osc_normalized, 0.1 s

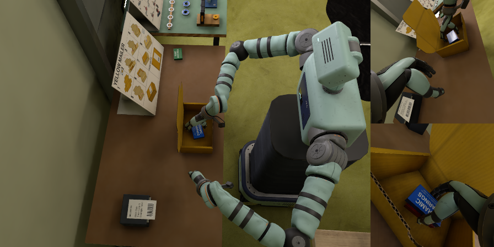R 513 7 852, 0 0 -100, 97 25 0, 63, tips 13 1 105, 18 76 105, 3 77 105. L 491 296 973, 0 0 -100, -63 78 0, 40, tips 13 -13 104, 18 -66 105, 4 -66 105. Base. Camera 478 605 2183, 6 -42 -90, -100 -6 -4

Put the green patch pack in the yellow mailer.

[0.000, 0.000, 0.039, 0.000, 0.000, 0.000, -0.55, -0.004, 0.006, 0.000, 0.000, 0.000, 0.000, 0.000, 0.000, 0.000, 0.000, 0.000, 0.000, 0.000, 0.000, 0.000, 0.01, 0.000, 0.000, 0.000, 0.000, 0.000, 0.000, 0.000, 0.000, 0.000, 0.000, 0.000, 0.000]
